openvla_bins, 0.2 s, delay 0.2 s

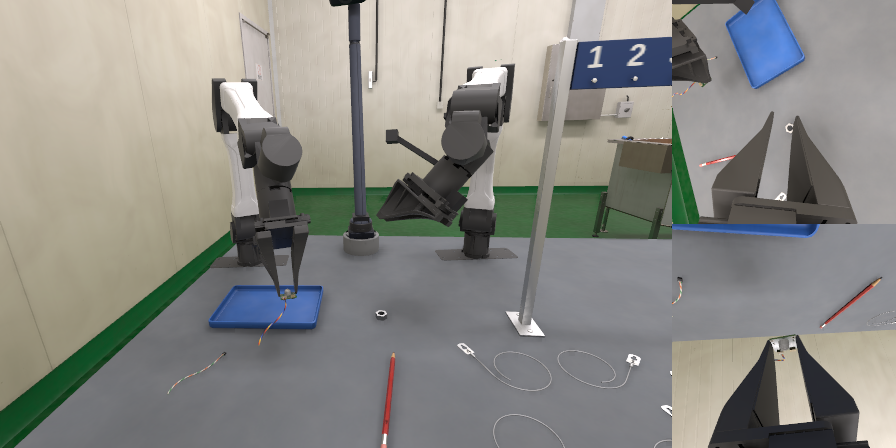R -78 102 545, 19 93 -33, 97 -12 22, 24. L 91 -19 631, -60 74 29, 59 17 79, 21. Camera 369, -3 -95 -31

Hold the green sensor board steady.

125 117 134 111 107 119 47 128 128 128 128 128 128 72
